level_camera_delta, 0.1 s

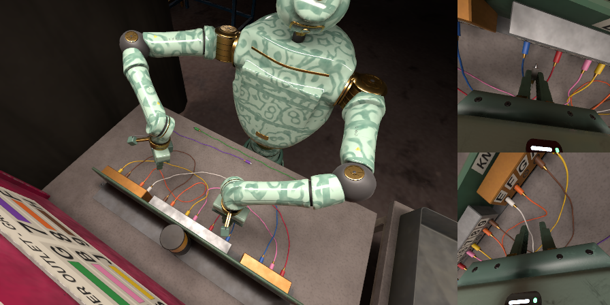R -246 715 381, -25 96 -12, -41 1 91, 24. L 24 755 174, -7 99 -14, -88 0 47, 12. Base. Camera 842, 3 85 52, 100 -4 0

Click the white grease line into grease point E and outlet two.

R500500500 L491520494500504500488 B500500500
